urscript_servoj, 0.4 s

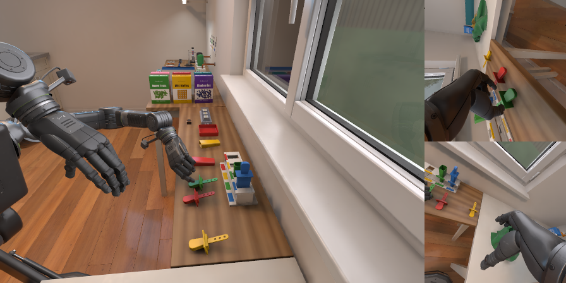R joints 131 12 -82 101 -94 98 -91, 434 47 262, 0 0 -100, 100 0 0, 96, tips 15 -12 123, 21 106 124, 4 106 125, -13 107 122, -28 104 102. L joints 34 73 -18 111 88 -51 -67, 531 355 56, 63 16 -76, -25 97 0, 26, tips 15 -18 124, 15 -75 125, 7 -43 74, -10 -40 67, -21 -40 59. Torso joints 183. Camera 723 -243 539, -17 86 -49, 98 21 2
servoj([2.2875, 0.2020, -1.4254, 1.7565, -1.6344, 1.7119, -1.5969]) # right
rq_move(0) # right
set_thumb([0.015, -0.012, 0.123]) # right
set_index([0.021, 0.106, 0.124]) # right
set_middle([0.004, 0.106, 0.125]) # right
set_ring([-0.013, 0.107, 0.122]) # right
set_little([-0.028, 0.104, 0.102]) # right
servoj([0.5962, 1.2789, -0.3069, 1.9317, 1.5319, -0.8860, -1.1679]) # left
rq_move(185) # left
set_thumb([0.015, -0.018, 0.124]) # left
set_index([0.015, -0.075, 0.125]) # left
set_middle([0.007, -0.043, 0.074]) # left
set_ring([-0.010, -0.040, 0.067]) # left
set_little([-0.021, -0.040, 0.059]) # left
set_torso([0.183])

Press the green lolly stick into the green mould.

servoj([0.5865, 1.2491, -0.3221, 1.9000, 1.5256, -0.8734, -1.2088]) # left
rq_move(186) # left
set_middle([0.007, -0.044, 0.074]) # left
set_ring([-0.011, -0.040, 0.066]) # left
